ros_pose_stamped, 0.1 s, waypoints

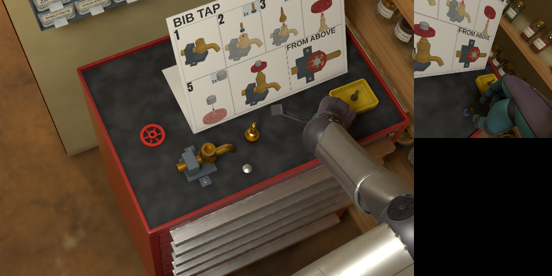R 549 -382 82, 6 -5 -100, 79 -61 8, 13, tips 15 27 125, 15 67 126, 7 43 74, -10 40 66, -21 39 59. Base. Camera 1 29 1300, 42 -11 -90, -19 -98 4
pose: {position: {x: 0.5488, y: -0.3817, z: 0.0818}, orientation: {x: 0.898, y: 0.438, z: 0.016, w: 0.035}}
gripper: {position: 0.0133}
thumb: {thumb_x: 0.0153, thumb_y: 0.0267, thumb_z: 0.1245}
index: {index_x: 0.0153, index_y: 0.0667, index_z: 0.1256}
middle: {middle_x: 0.0066, middle_y: 0.0434, middle_z: 0.0738}
ring: {ring_x: -0.0099, ring_y: 0.0403, ring_z: 0.0659}
little: {little_x: -0.0214, little_y: 0.0391, little_z: 0.0592}
base: {forward: 0.0000, left: 0.0000, turn_left: 0.000}

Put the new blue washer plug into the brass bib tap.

pose: {position: {x: 0.5530, y: -0.3876, z: 0.0667}, orientation: {x: 0.898, y: 0.437, z: 0.018, w: 0.035}}
gripper: {position: 0.0141}
thumb: {thumb_x: 0.0154, thumb_y: 0.0262, thumb_z: 0.1245}
index: {index_x: 0.0150, index_y: 0.0674, index_z: 0.1257}
middle: {middle_x: 0.0065, middle_y: 0.0435, middle_z: 0.0732}
ring: {ring_x: -0.0099, ring_y: 0.0404, ring_z: 0.0658}
little: {little_x: -0.0211, little_y: 0.0391, little_z: 0.0592}
base: {forward: 0.0000, left: -0.0002, turn_left: 0.000}
